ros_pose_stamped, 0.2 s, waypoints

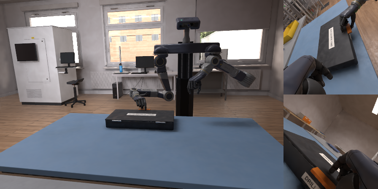R 366 -308 57, 53 30 -79, 69 38 61, 25, tips 14 20 124, 15 77 126, 6 43 74, -10 40 66, -21 39 60. L 392 43 202, 0 0 -100, -34 94 0, 25, tips 15 -19 124, 15 -75 126, 6 -43 74, -10 -40 66, -21 -39 60. Base. Camera 1700 -75 470, -96 -18 -21, -18 98 -3
right_pose: {position: {x: 0.3664, y: -0.3078, z: 0.0569}, orientation: {x: 0.478, y: 0.816, z: 0.281, w: 0.162}}
right_gripper: {position: 0.0251}
right_thumb: {thumb_x: 0.0145, thumb_y: 0.0198, thumb_z: 0.1241}
right_index: {index_x: 0.0148, index_y: 0.0765, index_z: 0.1256}
right_middle: {middle_x: 0.0064, middle_y: 0.0433, middle_z: 0.0742}
right_ring: {ring_x: -0.0097, ring_y: 0.0401, ring_z: 0.0662}
right_little: {little_x: -0.0211, little_y: 0.0392, little_z: 0.0595}
left_pose: {position: {x: 0.3920, y: 0.0429, z: 0.2023}, orientation: {x: -0.171, y: 0.985, z: 0.000, w: 0.002}}
left_gripper: {position: 0.0246}
left_thumb: {thumb_x: 0.0151, thumb_y: -0.0194, thumb_z: 0.1245}
left_index: {index_x: 0.0151, index_y: -0.0747, index_z: 0.1258}
left_middle: {middle_x: 0.0063, middle_y: -0.0433, middle_z: 0.0741}
left_ring: {ring_x: -0.0099, ring_y: -0.0403, ring_z: 0.0659}
left_little: {little_x: -0.0211, little_y: -0.0389, little_z: 0.0597}
base: {forward: 0.0000, left: 0.0000, turn_left: 0.000}

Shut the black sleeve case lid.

right_pose: {position: {x: 0.3665, y: -0.3077, z: 0.0540}, orientation: {x: 0.479, y: 0.816, z: 0.280, w: 0.161}}
right_gripper: {position: 0.0272}
right_thumb: {thumb_x: 0.0149, thumb_y: 0.0171, thumb_z: 0.1248}
right_index: {index_x: 0.0148, index_y: 0.0759, index_z: 0.1256}
right_ring: {ring_x: -0.0098, ring_y: 0.0405, ring_z: 0.0660}
right_little: {little_x: -0.0209, little_y: 0.0391, little_z: 0.0596}
left_pose: {position: {x: 0.3918, y: 0.0427, z: 0.2024}, orientation: {x: -0.171, y: 0.985, z: 0.000, w: 0.002}}
left_thumb: {thumb_x: 0.0152, thumb_y: -0.0197, thumb_z: 0.1245}
left_index: {index_x: 0.0150, index_y: -0.0747, index_z: 0.1258}
left_middle: {middle_x: 0.0062, middle_y: -0.0433, middle_z: 0.0741}
left_ring: {ring_x: -0.0100, ring_y: -0.0403, ring_z: 0.0657}
left_little: {little_x: -0.0216, little_y: -0.0388, little_z: 0.0596}
base: {forward: 0.0001, left: 0.0002, turn_left: 0.000}
